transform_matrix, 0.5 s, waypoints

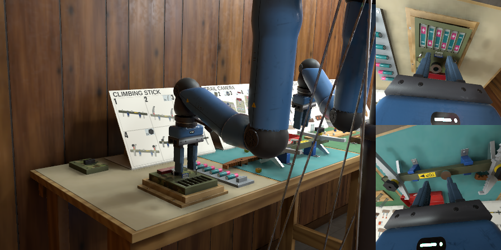R 378 -425 965, 15 -10 -98, 2 99 -10, 42. L 386 177 901, 0 0 -100, 3 100 0, 38. Base. Camera -431 922 1226, 72 -67 -18, -67 -74 2
right matrix: -0.989 0.017 0.147 0.378 0.002 0.995 -0.103 -0.425 -0.148 -0.101 -0.984 0.965; gripper: 0.042
left matrix: -1.000 0.027 0.002 0.386 0.027 1.000 -0.002 0.177 -0.002 -0.002 -1.000 0.901; gripper: 0.038
base: 0.000 0.000 0.000

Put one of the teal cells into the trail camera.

right matrix: -0.989 0.017 0.147 0.377 0.002 0.995 -0.103 -0.425 -0.148 -0.101 -0.984 0.965
left matrix: -0.999 0.035 -0.003 0.375 0.035 0.999 -0.003 0.091 0.003 -0.003 -1.000 0.921; gripper: 0.063
